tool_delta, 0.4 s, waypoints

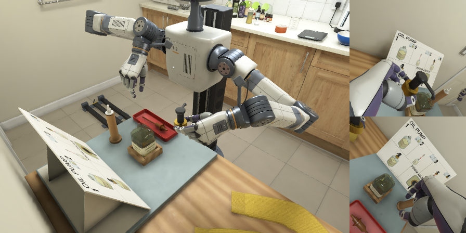R -142 435 714, -2 100 2, -46 1 -89, 17, tips 15 24 124, 15 69 125, 7 43 74, -10 40 66, -21 39 59. L 20 429 516, -75 39 53, 58 0 82, 21, tips 14 -21 124, 15 -70 125, 6 -45 62, -10 -43 56, -22 -42 51. Base. Camera 678, 0 61 79, 100 1 0

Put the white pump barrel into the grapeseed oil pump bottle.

R410578515498503499499t500500500i500500500m500500500r500500500l500500499 L500500500500500500485t501484497i502516496m500501501r500500500l501501501
